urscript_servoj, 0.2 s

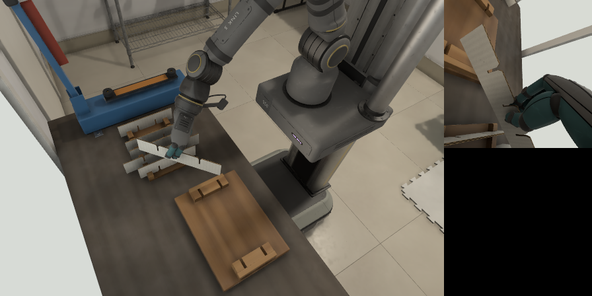R joints 0 17 -5 121 -93 -23 40, 518 29 912, 32 -18 -93, 63 78 6, 1, tips 13 31 104, 18 45 105, 3 43 105. Torso joints 532. Base. Camera 649 436 1503, -33 -49 -80, -86 51 5
servoj([-0.0036, 0.2983, -0.0872, 2.1105, -1.6194, -0.3990, 0.6938])
rq_move(252)
set_thumb([0.013, 0.031, 0.104])
set_index([0.018, 0.045, 0.105])
set_middle([0.003, 0.043, 0.105])
set_torso([0.532])
set_base([0.000, 0.000, 0.0000])

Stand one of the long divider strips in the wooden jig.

servoj([-0.1673, 0.2582, -0.0409, 2.1580, -1.2307, -0.1293, 0.6094])
rq_move(255)
set_thumb([0.013, 0.032, 0.104])
